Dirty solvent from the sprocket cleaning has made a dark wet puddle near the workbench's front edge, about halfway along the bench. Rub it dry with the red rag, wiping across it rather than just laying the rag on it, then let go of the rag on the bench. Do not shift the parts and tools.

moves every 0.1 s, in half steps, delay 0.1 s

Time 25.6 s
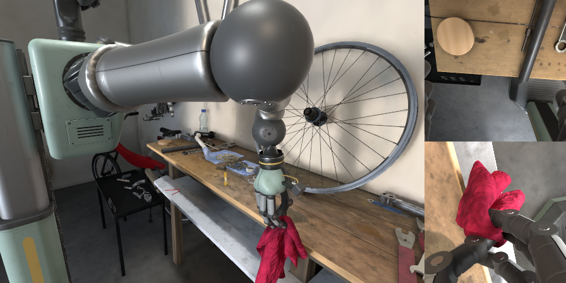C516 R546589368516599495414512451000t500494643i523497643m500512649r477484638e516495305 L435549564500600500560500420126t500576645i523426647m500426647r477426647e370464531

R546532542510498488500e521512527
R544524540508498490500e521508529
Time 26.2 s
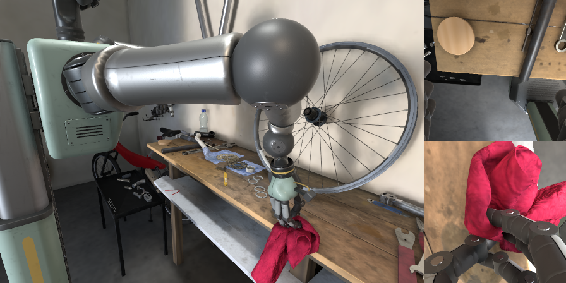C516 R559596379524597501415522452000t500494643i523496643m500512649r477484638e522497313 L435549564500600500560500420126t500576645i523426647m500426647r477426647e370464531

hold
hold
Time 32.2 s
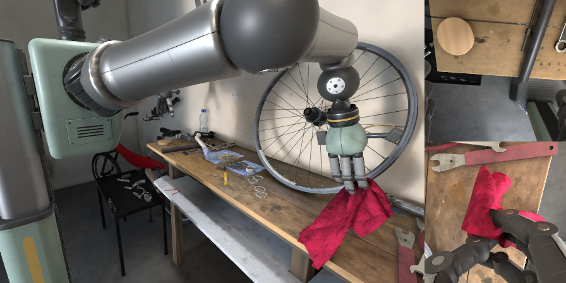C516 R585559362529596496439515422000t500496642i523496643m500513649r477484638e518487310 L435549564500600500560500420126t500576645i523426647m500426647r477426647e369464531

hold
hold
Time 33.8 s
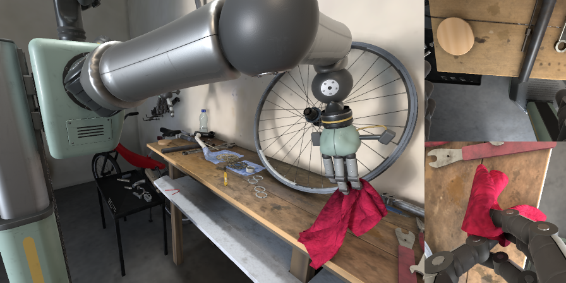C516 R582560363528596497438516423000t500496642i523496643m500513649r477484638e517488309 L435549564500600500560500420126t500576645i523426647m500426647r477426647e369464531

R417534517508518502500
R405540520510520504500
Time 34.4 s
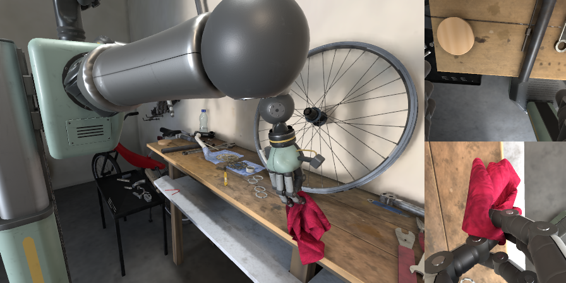C516 R552574371526597500422521441000t500496642i523496643m500513649r477484638e513494302 L435549564500600500560500420126t500576645i523426647m500426647r477426647e369464531

R437552530504516506500
R459554536502512506500
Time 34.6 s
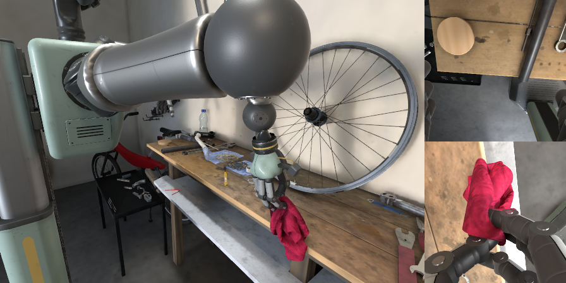C516 R543579374525597500418521448000t500496642i523496643m500513649r477484638e514494303 L435549564500600500560500420126t500576645i523426647m500426647r477426647e370464531

R486554541500506506500e538490557
R508552542e536504557
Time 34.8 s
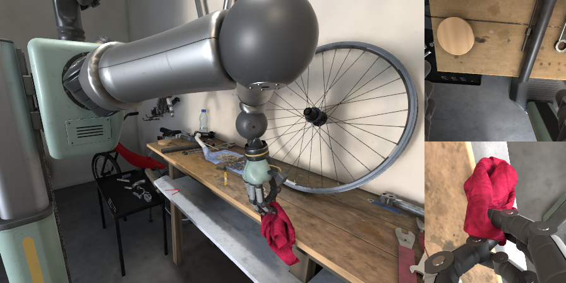C516 R540586378523597499415520451000t500496642i523496643m500513650r477484638e518491309 L435549564500600500560500420126t500576645i523426647m500426647r477426647e370464531

R526544543502500500500e532512553
R534532543504500496500e526508545
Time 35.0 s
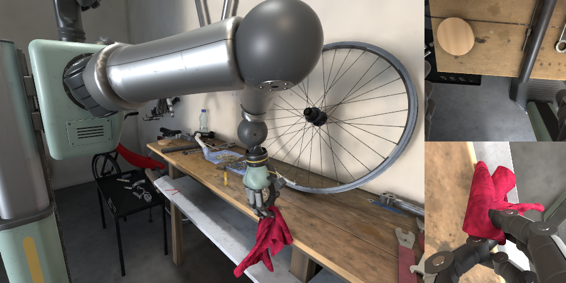C516 R541590382522598499415518451000t500496642i523496643m500513650r477484638e522492315 L435549564500600500560500420126t500576645i523426647m500426647r477426647e370464531

R537522539504500496500e521512539
R541514536504500496500e517516531
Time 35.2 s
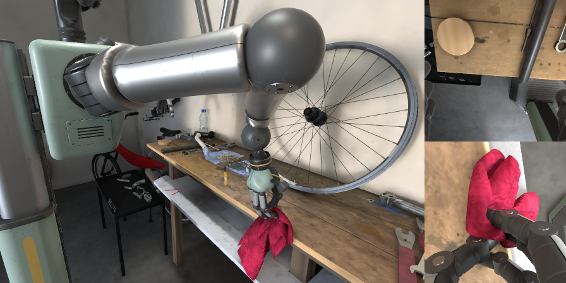C516 R546595387523597500415520451000t500496642i523496643m500514650r477484638e525493320 L435549564500600500560500420126t500576645i523426647m500426647r477426647e369464531

R537510531
R531510523
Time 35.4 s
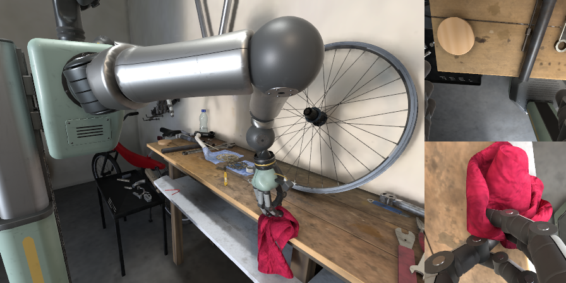C516 R550595391524597501415521452000t500496642i523496643m500514649r477484638e527494324 L435549564500600500560500420126t500576645i523426647m500426647r477426647e369464531

R525512517
R518512509
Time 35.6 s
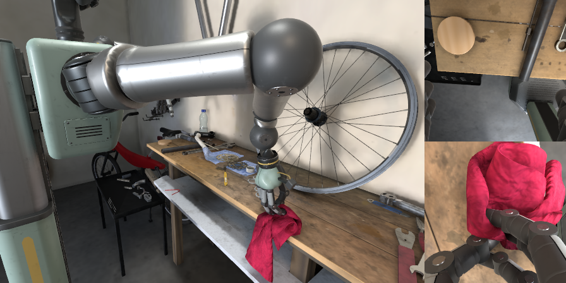C516 R553596393524597501415521451000t500497642i523496643m500514649r477484638e528494327 L434549564500600500560500420126t500576645i523426647m500426647r477426647e370464531

R512510504
hold
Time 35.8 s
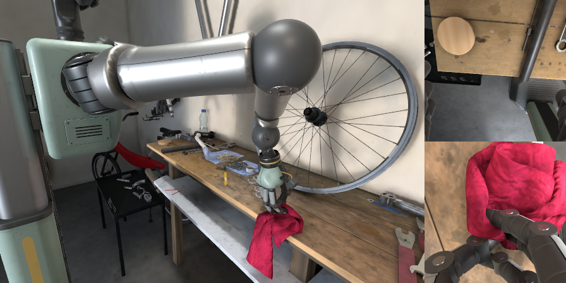C516 R554596394524597501415521451000t500497642i523496643m500514649r477484638e529494328 L434549564500600500560500420126t500576645i523426647m500426647r477426647e370464531

hold
R504512500
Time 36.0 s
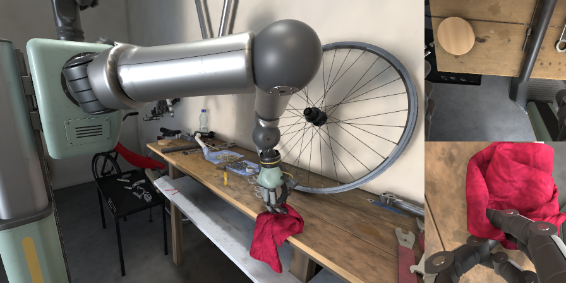C516 R554596394524597501415521451000t500497642i523496643m500514649r477484638e529494328 L434549564500600500560500420126t500576645i523426647m500426647r477426647e370464531

hold
R504510502
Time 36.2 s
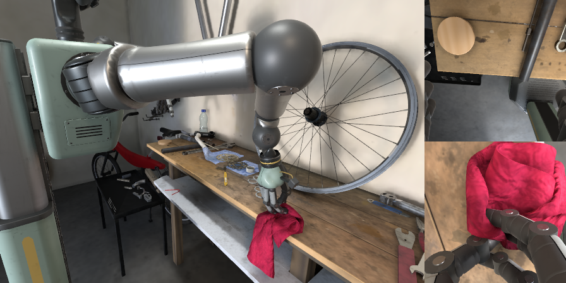C516 R554596394524597501415521451000t500497642i523496643m500514649r477484638e529494328 L434549564500600500560500420126t500576645i523426647m500426647r477426647e370464531

R502508512
R497506526
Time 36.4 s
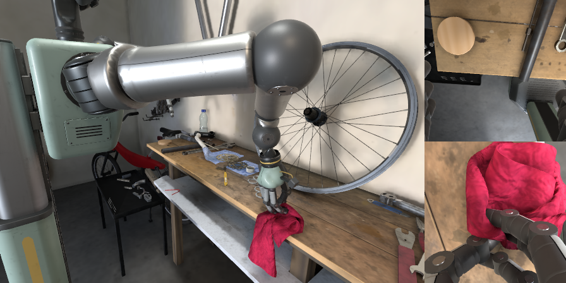C516 R555596395524597500415521451000t500497642i523496643m500514649r477484638e529494328 L435549564500600500560500420126t500576645i523426647m500426647r477426647e370464531

R488506540
R480506549
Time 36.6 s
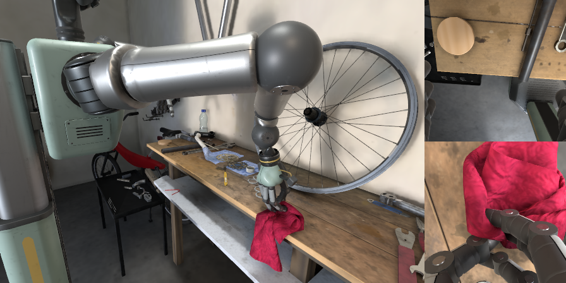C516 R554596398524597501415521451000t500497642i523496643m500514649r477484638e530494331 L435549564500600500560500420126t500576645i523426647m500426647r477426647e370464531

R480506545
R487506533
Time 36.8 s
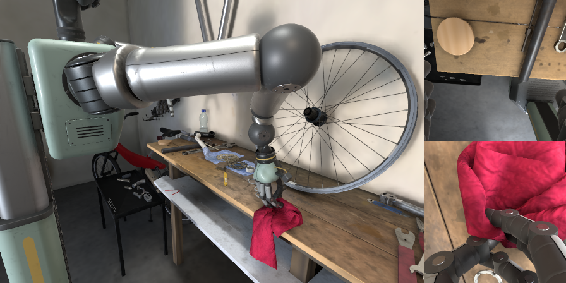C516 R553596403524597501415522451000t500497642i523496643m500514649r477484638e532493336 L435549564500600500560500420126t500576645i523426647m500426647r477426647e370464531

R504506512
R520506493
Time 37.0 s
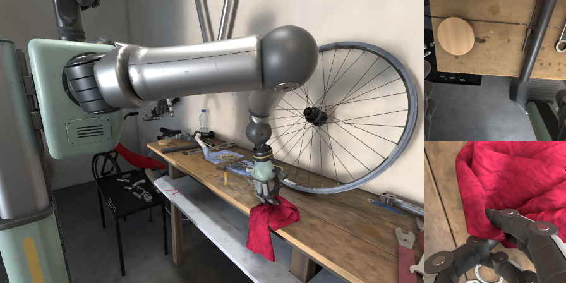C516 R552596406524597501415522451000t500497642i523496643m500514649r477484638e533493340 L435549564500600500560500420126t500576645i523426647m500426647r477426647e370464531

R535506477502500498500e495498478
R545506464
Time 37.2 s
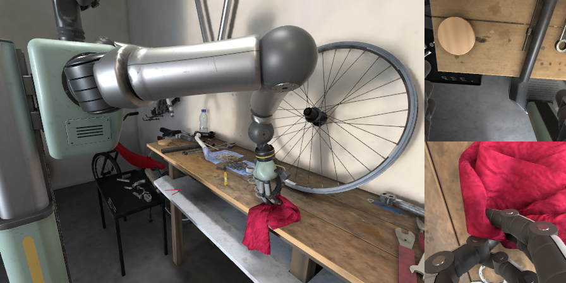C516 R553595406524597501415522451000t500497642i523496643m500514649r477484638e533493340 L434549564500600500560500420126t500576645i523426647m500426647r477426647e369464531

R543506464
R531502479 L500498496
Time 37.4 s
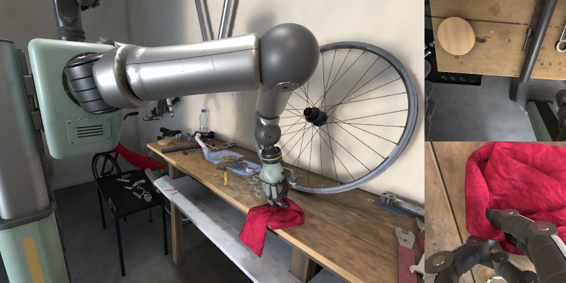C516 R559596403525597501415522451000t500497642i523496643m500514649r477484638e532493337 L435549564500600500560500420126t500576645i523426647m500426647r477426647e369464531

R514502497 L498498498
R501502518
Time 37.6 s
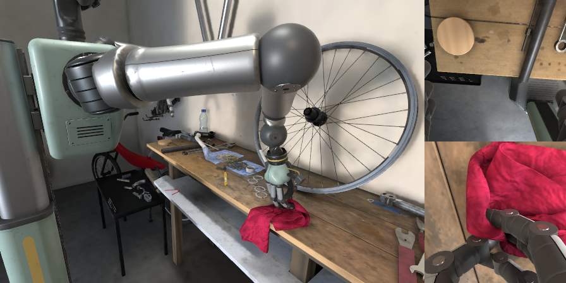C516 R562596401525597501415522452000t500497642i523496643m500514649r477484638e531493335 L435549564500600500560500420126t500576645i523426647m500426647r477426647e369464531

R487502538
R480502547
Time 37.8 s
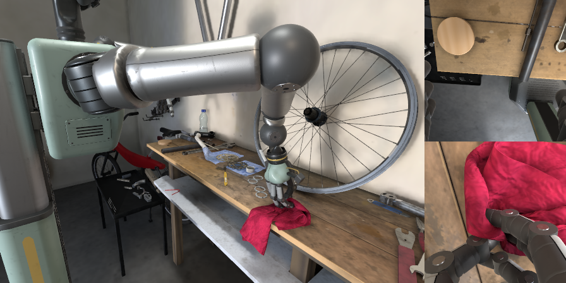C516 R562596404525597501415522452000t500497642i523496643m500514649r477484638e532493337 L435549564500600500560500420126t500576645i523426647m500426647r477426647e369464531

R482502543
R489502532 L498498498
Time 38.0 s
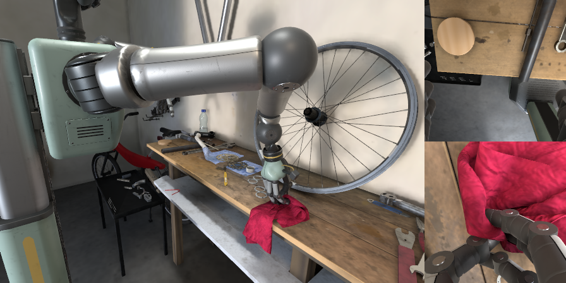C516 R560596409525597501416522451000t500497642i523496643m500514649r477484638e533493342 L435549564500600500560500420126t500576645i523426647m500426647r477426647e369464531

R504502512 L500498496
R522502491
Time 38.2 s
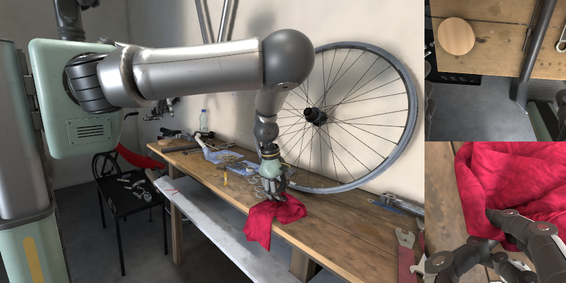C516 R559596412525597501416522451000t500497642i523496643m500514649r477484638e534493346 L435549564500600500560500420126t500576645i523426647m500426647r477426647e369464531

R537502475502500500500
R543502464
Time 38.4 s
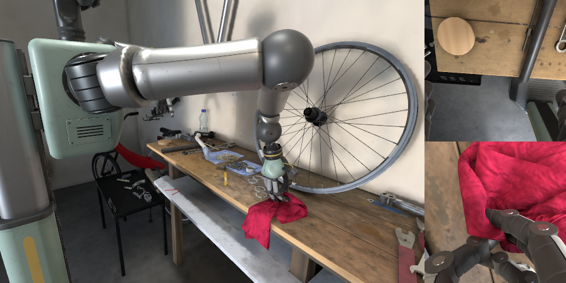C516 R562596411525597501416522451000t500497642i523496643m500514649r477484638e534493345 L435549564500600500560500420126t500576645i523426647m500426647r477426647e369464531

R541502466e497500484
R531502477e498494494 L498498498
